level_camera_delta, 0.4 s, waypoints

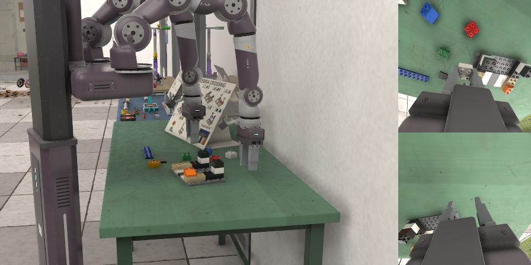R 156 415 1408, -1 100 0, 35 0 -94, 49. L -24 377 1622, 0 100 1, 37 1 -93, 31. Base. Camera 480, 0 22 98, 100 0 0

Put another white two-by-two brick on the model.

R500501499 L537505444499503499471 B500500500
